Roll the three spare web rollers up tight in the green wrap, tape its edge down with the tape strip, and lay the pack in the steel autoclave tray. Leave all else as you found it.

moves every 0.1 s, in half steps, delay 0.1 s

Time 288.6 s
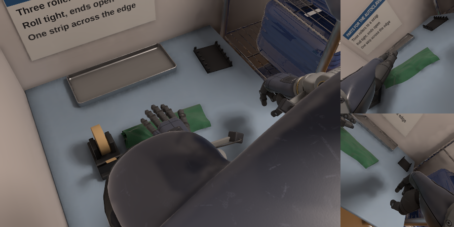C552 R564677394495600508449491585012t515528624i515566625m506544574r490541566l479539559e619658309 L501687372486595526542530414030t556397574i527357597m504347602r482355597l460377585e515659258

L521562505511500504500
L521560505511500504500
L517556503509500505500
L509548503
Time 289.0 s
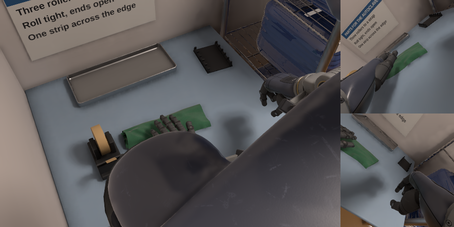C552 R564677394495600508449491585012t515528624i515566625m506544574r490541566l479539559e619658309 L506701374483592534541538417030t556397574i527357597m504347602r482355597l460377585e517658256

L499538504
L492520514
L486506525
L485502529
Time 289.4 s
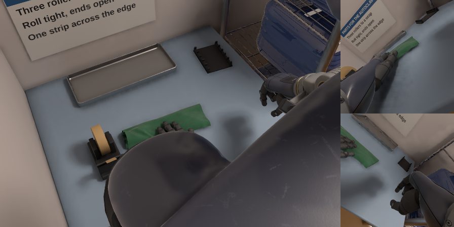C552 R565677394495600508449491585012t515528624i515566625m506544574r490541566l479539559e619658309 L506707375482592535541539418030t556397574i527357597m505346601r482355597l460377585e516659258

L485496529
L491478516
L494460501498502498500
L480448487495510497500
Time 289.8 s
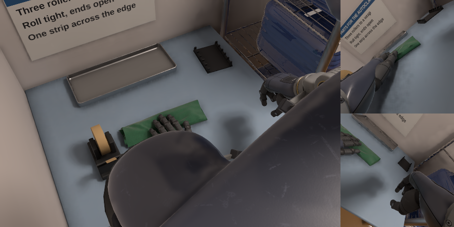C552 R564677395495600508449491585012t515528624i515566625m506544574r490541566l479539559e619658309 L503704381482592535540539417030t556397574i527357597m505346602r482355597l460377585e513662263

R495500497 L459444476491520497500
R473502495504496501500 L451444472487524498500
R448506491509494505500 L447444473487526496500
R435508489512492508500 L445444473487528494500
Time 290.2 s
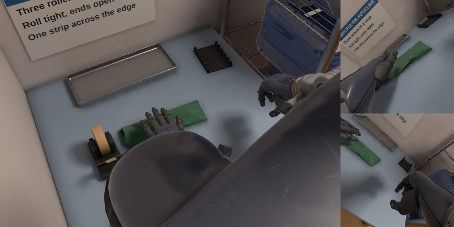C552 R562677394495599509448490585012t515528624i515566625m506544574r490541566l479539559e620658309 L496694377488594531531533411030t556397574i527357597m505346602r482355597l460377585e513660259

R433508489512492508500 L447444475487530496500
R433508489512492508500 L469462483491520497500
R433508489512492508500
R435508489512492508500
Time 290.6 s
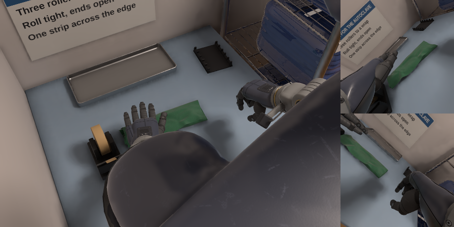C552 R547679392488598516444480580012t515528624i515566625m506544574r490541566l479539559e621658311 L486683371496597524514524404030t556397574i527357597m505346602r482355597l460377585e510662263

R435508489512492508500 L502500498500500500500
R435508489512492510500
R437506488512492508500
R460504491507494505500 L500500498
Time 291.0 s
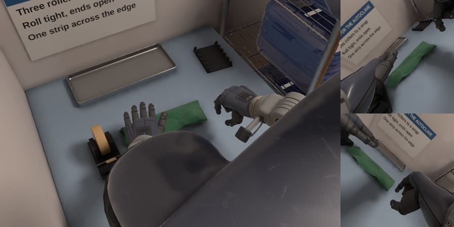C552 R530681390480595525440468574012t515528624i515566625m506544574r490541566l479539559e618661316 L486683371496597524514524404030t556397574i527357597m505346602r482355597l460377585e511662263

hold
hold
R502500500
hold
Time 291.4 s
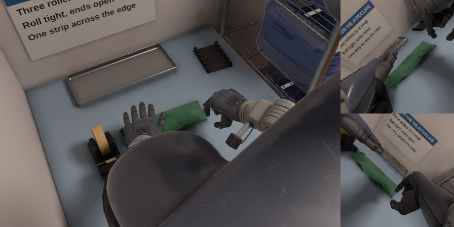C552 R527681389478594526439466572012t515528624i515566625m506544574r490541566l479539559e618661316 L485683371496597524514524404030t556397574i527357597m505346602r482355597l460377585e511662263

hold
Lt502501500i500501501
Lt517516510i499508509m500506506r500507507l500501501
Lt522544528i499518517m501520516r502543523l502519514
Lt503573544i498531523m502531520r506588508l509556517
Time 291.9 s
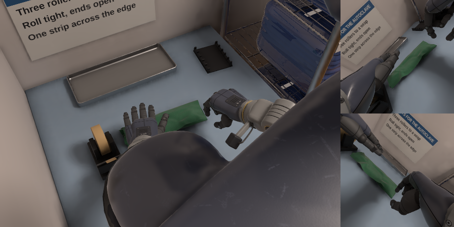C552 R527681390478594526439466572012t515528624i515566625m506544574r490541566l479539559e618661316 L485683371496597524514524404038t572412584i526365606m505354609r483368608l461381589e511662263

Lt461589541i498524516m502539516r507591469l517578489
Lt441575523i499515509r505557450l515561461
Lt452544506i499509504r502518464l514526460
Lt476520497l505503480
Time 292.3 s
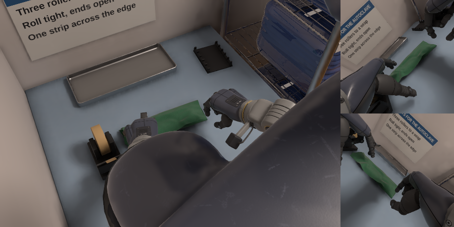C552 R527681390478594526439466572012t515528624i515566625m506544574r490541566l479539559e618661316 L485683371496597524514524404095t530500626i524389622m507391625r490459576l478460571e511662263

Lt491507497m500501500r500501494
Rt500499500i500502500 Lt497503499r500500495l500500498
Rt500491502i500511502m499501507 Lr500499497
Rt500478502i502523502m498511531 Ll500500499
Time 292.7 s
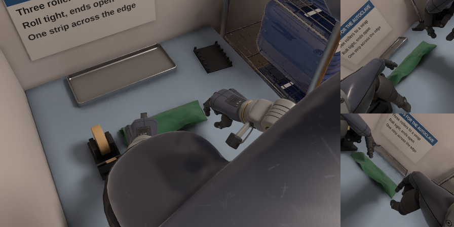C552 R527681390478594526439466572016t515526625i515569626m506544576r490541566l479539559e618661316 L485683371496597524514524404096t515512623i524394624m507393625r490460566l478461560e511662263

Rt500467500i505531500m499539548
Rt500471498i506527497m500553541
Rt500480497i506517497m502550519
Ri504507498m502525502
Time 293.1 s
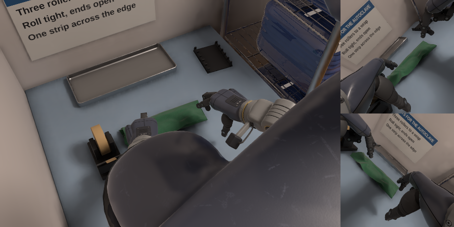C552 R527681390478594526439466572085t515494625i520601626m505587626r490541566l479539559e618661316 L485683371496597524514524404096t515512623i524394624m507393625r490460567l478461560e511662263

Rm501512499
hold
Rt500507501i501490501m500492500 Lt500493501i500508501m500508500
Rt500512501i500488501m500488500 L500500500502500502500t500488501i500512501m500512500
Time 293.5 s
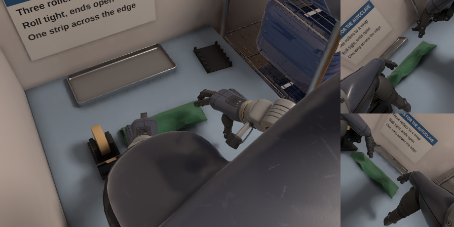C552 R527681390478594526439466572096t515488623i523606624m506605625r490541566l479539559e618661316 L485683371496597524514524404096t515512623i524394624m507393625r490460567l478461560e511662263

R500500500500498500500t500515501i500487500m500489500 L500500502504500501500t500488501i500512500m500512500
R498500500t500513500i500489500m500488500 L500502502504500501500t500488500m500512500
R498500500500498498500t500513500i500488500m500488500 L500502502504500501500t500488500i500509499m500512500
Rt500513500i500488500m500488500 L500500502506498499500t500487500i500513500m500512500
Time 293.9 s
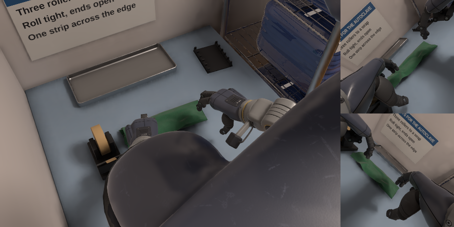C552 R526682390478594526439466571068t515505624i523588625m506589626r490541566l479539559e618661317 L485684372495596526514527405072t515496624i523408625m507409625r490460567l478461560e511662262

R498498500498498500500t500512500i500488500m500488500 L500500502506498499500t500487500i500513500m500512500
R498498500498498500500t500510500i500488500m500488500 L500500502504500501500t500489500i500512500m500512500
R498500498t500509500i500488500m500488500 L501502504504500501500t500491500i500512500m500512500
R500500500500498498500t500509500i500495500m500494500 L501502504504500501500t500491500i500512500m500512500
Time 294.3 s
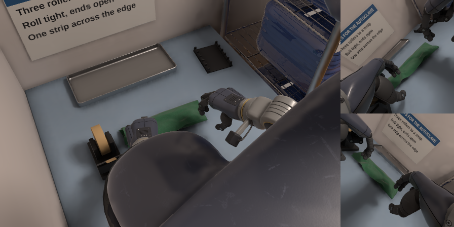C552 R526682390478595524437467571039t515519624i523572625m506573626r490541566l479539559e617662317 L485684373495595530514530406042t515481624i523425625m507425625r490460567l478461560e511661261

R500500500t500503500i500496500m500495500 L500500502504500501500t500491500i500506500m500505500
R498500500500498500500t500503500 L500500502504498501500t500497500i500505500m500505500
R498500498500498500500m500498499 L500502502504498501500t500496500
R500498498500498500500t501509498i500495499m500495498r500500499l500501499 L500502502504500499500t500497499m500503499r500500499
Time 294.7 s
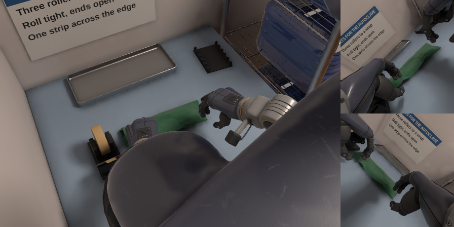C552 R525682390479595524436468570027t515525624i523567625m506567626r490541566l479539559e616662318 L485685374494594533515533407024t515473625i524434625m507434625r490460567l478461560e511661260

R500498500498498500500t500502500i500499500m500499500r500499500l500501500 L500500502504500499500t500498500m500501500
R498500500498498498500m500501501l500500501 L500500502504500501500t500495498i500503499m500503499
R498500500500498498500r500500501 L500502502504500501500t500500501i501500500m500500501
R498500500500498500500i500501500 L500502502504498501500i500499500
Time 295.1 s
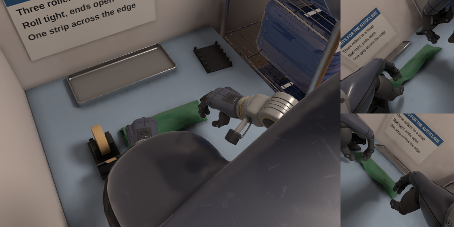C552 R525682391479595522435469569023t515528624i523565625m506566625r490540566l479539560e615662318 L485685375494593535515536408017t515469624i524437625m507437625r490460566l478461559e512661260

R500500500500498500500 L500500502506498501500t500502501
R500500498 L500500502
R500500498498498498500 L500502502504500501500
R498500500 L500500502504500501500
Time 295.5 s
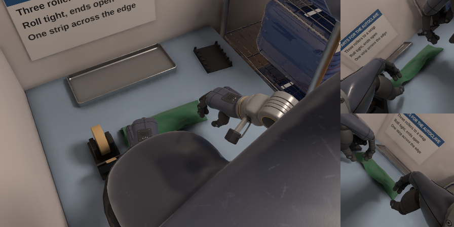C552 R525682391479595522434470569024t515527624i524566625m506566626r490540566l479539560e615662319 L485685376493592538515539409020t515471625i524435625m507436626r490460566l478461559e512660259

R498500500500498500500 L500500502504500501500
R500500500500498500500 L500502502504500501500
R500500500 L500502502504500499500
R498498500500498498500 L500500502506498499500
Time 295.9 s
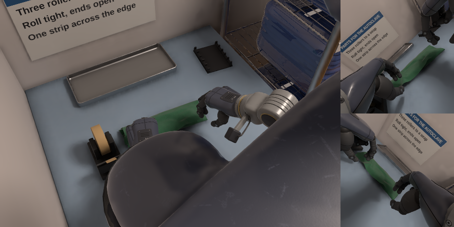C552 R524682391479596521433471568024t515527624i524566625m506566626r490540566l479539560e614663319 L485686377492591541515542410020t515471625i524435625m507436626r490460566l478461559e512660258

L500500502506498501500
R498500498498498500500 L500502502504500501500
R500500498498498500500 L500502502504500501500
R500500500 L499504504504500501500
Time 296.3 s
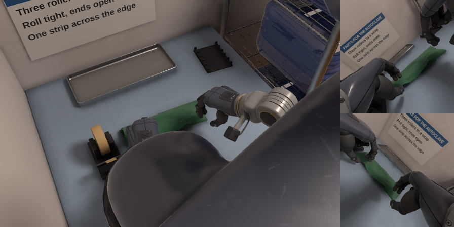C552 R524682391480596519431472567024t515527624i524566625m506566626r490540566l479539560e613663320 L484686378492589545515545412020t515471625i524435625m507436626r490460566l478461559e512660258

R500498500500498500500 L501510506504500501500
L499518508508500501500
L497524509508500501500
L498526511508500501500
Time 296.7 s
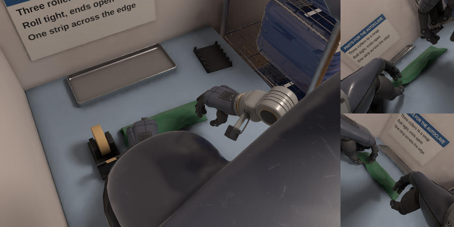C552 R524682391480596519431472566024t515527624i524566625m506566626r490540566l479539560e612663320 L484689380491587549515549414020t515471625i524435625m507436626r490460566l478461559e511660258

L497520509506500501500
hold
L500500500502500502500
hold
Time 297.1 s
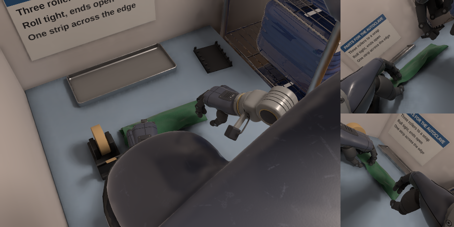C552 R523682391480596519431472567024t515527624i524566625m506566626r490540566l479539560e612663320 L483693382491585552515552416020t515470624i524435625m507436626r490460566l478461559e509660258

L502500498
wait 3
L504500499
hold
hold
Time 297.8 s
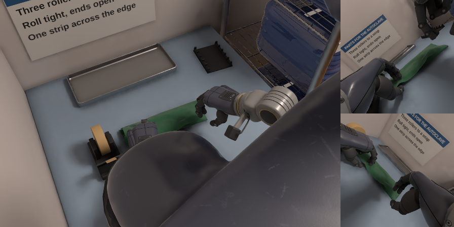C552 R523682391480596519431472567024t515527624i524566625m506566626r490540566l479539560e612663320 L484693382490585552515553416019t515470624i524435625m507436626r490460566l478461559e510660258

L499500504t500502500
L495500509
L496500511
L496500511
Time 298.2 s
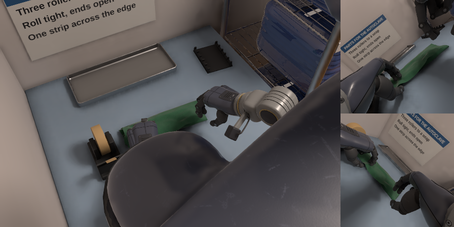C552 R524682391480596519431472567024t515527624i524566625m506566626r490540566l479539560e612663320 L483693383490585552515553416020t515471624i524435625m507436626r490460566l478461559e509661259

L496498511
L496496511
L497494509
L499490506t500499500
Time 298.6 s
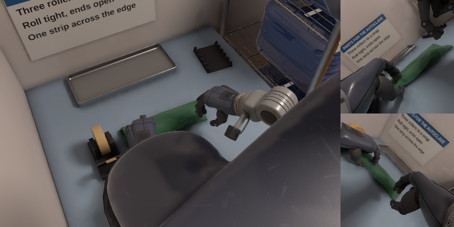C552 R524682391480596519431472567024t515527624i524566625m506566626r490540566l479539560e612663320 L482692385490585552515553416021t515471624i524435625m507436626r490460566l478461559e509662262

L499488506t500499500
L499488504
L500492502
hold
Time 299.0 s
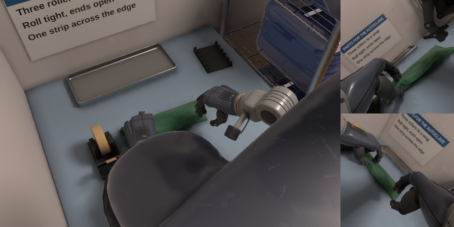C552 R524682391480596519431472567024t515527624i524566625m506566626r490540566l479539560e612663320 L482691387490585552515553416020t515471624i524435625m507436626r490460566l478461559e508662264

hold
Lt500496500i500503500m500505499
Lt500495500i500504500m500506499
Li500504500
Lt500496500i500504500m500504500
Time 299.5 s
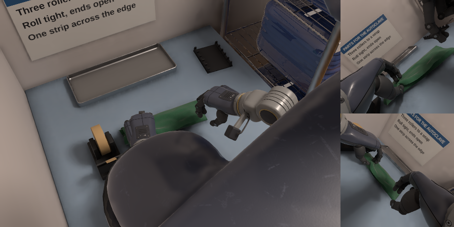C552 R523682391480596519431472567024t515527624i524566625m506566626r490540566l479539560e612663320 L482690387490585552515553416013t515467624i524438625m507441625r490460566l478461559e508663264

Lt500496500i500504500m500504500
Lt500496500i500504500m500504500
Lt500496500i500505500m500504500
Lt500496500i500505500m500504500
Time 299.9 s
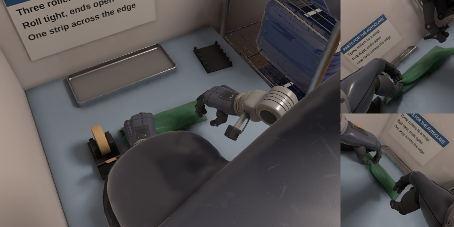C552 R523682391480596519431472567024t515527624i524566625m506566626r490540566l479539560e612663320 L482690387490585552515553416004t515463624i524443625m507445625r490460566l478461559e508663264

Lt500496500i500505500m500504500
Lt500495500i500505500m500505500
Lt500494500i500505500m500505500
Li500506499
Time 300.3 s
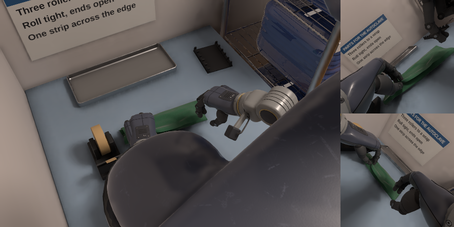C552 R523682391480596519431472567024t515527624i524566625m506566626r490540566l479539560e612663320 L482690387490585552515553416000t515461625i524447626m507448626r490460566l478461559e508663264

Lt500493498i499504499m499504498
Lt501483494i497508497m498509495r500500498l501499498
Lt502475490i496511495m498513493r500500497
Lt503473489i496512495m498514493r500500497l501500497
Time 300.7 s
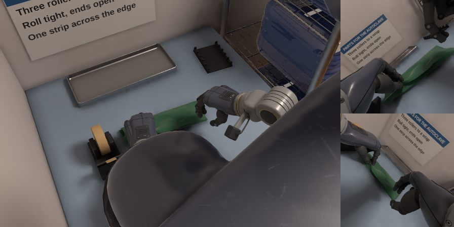C552 R523682391480596519431472567024t515527624i524566625m506566626r490540566l479539560e612663320 L482690387490585552515553416000t515460626i524450626m506449626r490460565l479461559e508663264

Lm499513493r500500497l500500498
Lr500500497l500500498
L502496498498500500500t501481493i497509497m497510495r500500497l500500498
L502488498492504499500t500486495i498506497m497507496r500500497l501499498
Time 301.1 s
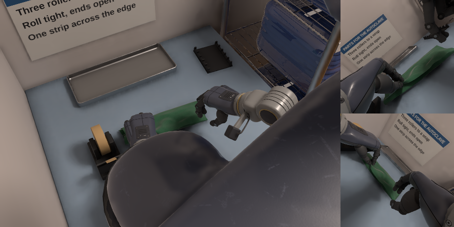C552 R523682391480596519431472567024t515527624i524566625m506566626r490540566l479539560e612663320 L482690387490585552515553416000t516459626i524450626m509450626r490460562l479460556e508663264

L501478496486510498500l501499498
L503476495483514497500i498506498r500499497l500499498
L503476495483514497500t501484495m499507496l500500498
L503484495489508498500t501483495i498506498m499508496l500499498
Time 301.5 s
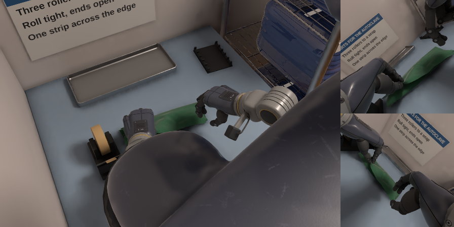C552 R524682391480596519431472567024t515527624i524566625m506566626r490540566l479539560e612663320 L482687386494589544510545411000t515461626i524451625m506450626r490459559l479459553e507664267

Lr500499499
Lt501483494i498507497l500499499
Lt501483494r500499499
Lt501482494i497508497r499499499
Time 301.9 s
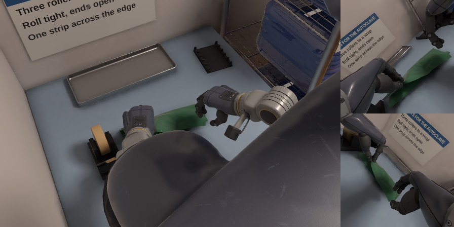C552 R524682391480596519431472567024t515527624i524566625m506566626r490540566l479539560e612663320 L483685386497591540507540409000t515460626i524450626m506450627r490458557l478458551e507664269

Lm499509495
Li497509497
Lt502482493r500499500
R491502495505500503500t500503500i500499500m500498500 L498492502496504501500t502481493m499510495
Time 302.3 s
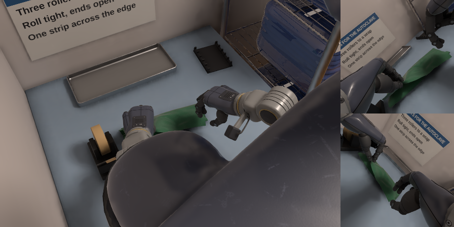C552 R523682391480596519431472567024t515527624i524566625m506566626r490540566l479539560e612663320 L482685386497591540507540409000t515460626i524450626m506450627r490458556l478458551e507664269

R472504489510498509500t501508498i500497499m500496498r500500498l500500498 L494484511488508500500t502480493
R461508484512498512500t500503499i500499499m500498499r500500499l500500499 L491480516482510499500i497509497
R459512483515498516500t500499500i500499500 L489482518478510500500t502479492
R459514483515496516500m500501501r500500501l500500501 L491482518478510500500m500510494
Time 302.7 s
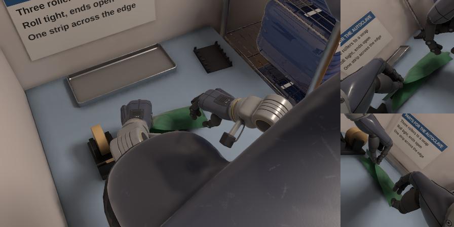C552 R518683390474594524432465564016t516533623i523564625m506563624r490540565l479539559e614663320 L481683388499594533503533406000t515460626i524451625m505451627r490457556l478458551e505666277

R460514482515496516500i500500501 L491482518478508502500t502479492
R469510487513498514500 L494488513484504501500
R486504492 Lt501478492i496510496m498511494
L502498498498500500500
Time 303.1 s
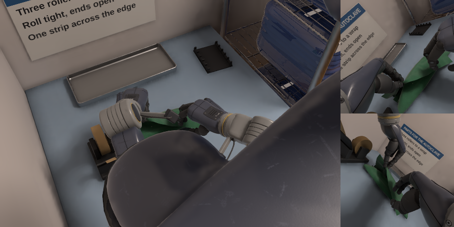C552 R509686387464587533435451558020t515530624i524564625m506564625r490540566l478539560e614663320 L479680391500598518497518402000t516459626i525450626m508450627r490457556l478458551e501666291

Lt501477491i496511496
hold
R500500498 Li497512495
Lt501476490m496512493
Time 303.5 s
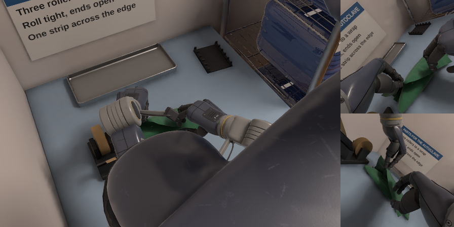C552 R509686387463587534436450558020t515530624i524564626m506564625r490540566l478539560e615663319 L479680391500599517497517402000t516459626i524450626m509450627r490457556l478458551e501666292

Lt501475490
Lt501474490
hold
Lt501473489i495511495
Lm496513492
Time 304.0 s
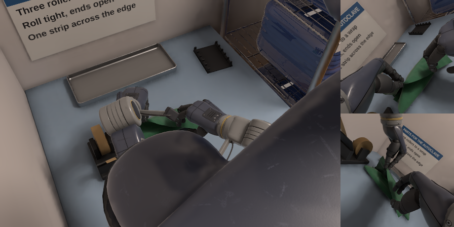C552 R509686387463587534436450558020t515530624i524564626m506564625r490540566l478539560e614663320 L479680391500599517497517402000t516460626i525451625m509450627r490457556l478458551e501666292

Li496512495
Lm497513493
hold
hold
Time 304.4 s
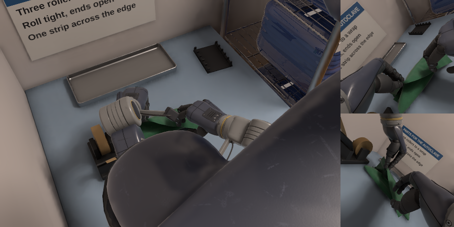C552 R509686387463587534436450558020t515530624i524564626m506564625r490540566l478539560e614663320 L479680391500599517497517402000t515459626i526451625m506450627r490457556l478458551e501666292

hold
hold
hold
hold
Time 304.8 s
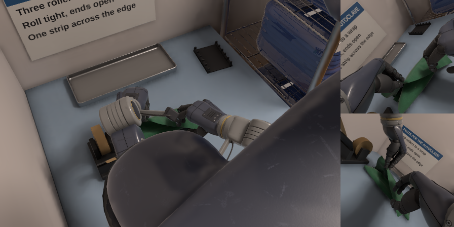C552 R509686387463587534436450558020t515530624i524564626m506564625r490540566l478539560e614663320 L479680391500599517497517402000t515458625i526451625m504452626r490457556l478458551e501666292

hold
hold
hold
hold
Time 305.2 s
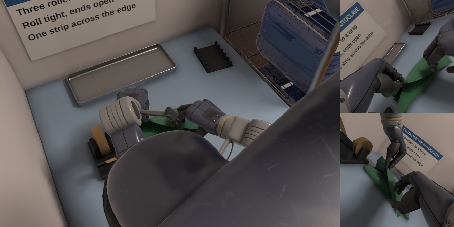C552 R509686387463587534436450558020t515530624i524564626m506564625r490540566l478539560e614663320 L479680391500599517497517402000t515458625i526451625m504452626r490457556l478458551e501666292

hold
hold
hold
hold
R494498499503498504500t500494500i500505500m500505500
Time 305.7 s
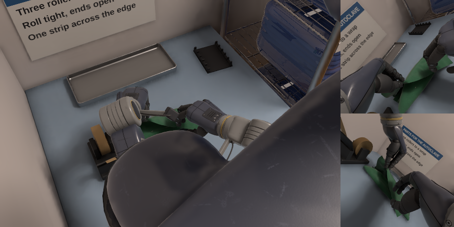C552 R509686387463587534436450558020t515530624i524564626m506564625r490540566l478539560e614663320 L479680391500599517497517402000t515458625i526451625m504452626r490457556l478458551e501666292

R486498500505498505500t500488500i500512500m500512500
R484498501505498505500
R484498501505498505500t500493500
R484498501505498505500
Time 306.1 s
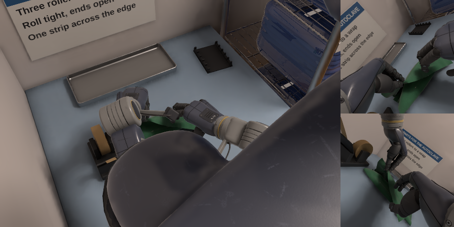C552 R505686387459584536437446555042t515519624i524576626m506576625r490540566l478539560e613663320 L479680391500599517497517402000t515458625i526451625m504452626r490457556l478458551e501666292

R484498501505498507500
R484498503505498507500
R482498503505498505500
R482498501505498505500
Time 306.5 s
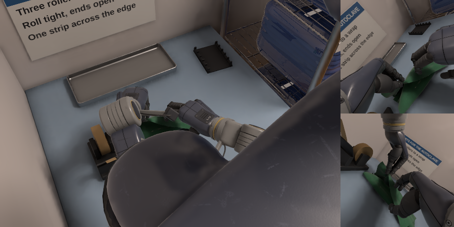C552 R501686388455581538438441552044t515517624i524576626m506576625r490540566l478539560e612664321 L479680391500599517497517402000t515458625i526451625m504452626r490457556l478458551e501666292

R482498503505498505500
R477502506
R473502511
R478502516
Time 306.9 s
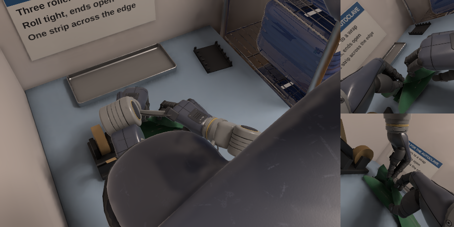C552 R496686389453579540439438550044t515517624i524576626m506576625r490540566l478539560e608664323 L479680391500599517497517402000t515458625i526451625m504452626r490457556l478458551e501666292

R485498519
R489498520
R493498519
R503498518
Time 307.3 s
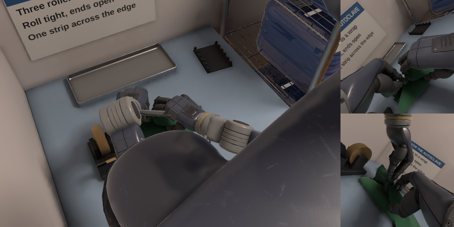C552 R492686395453579540439438550044t515517624i524576626m506576625r490540566l478539560e603666328 L479680391500599517497517402000t515458625i526451625m504452626r490457556l478458551e501666292

R515498514
R520498511
R522498510
R515498506
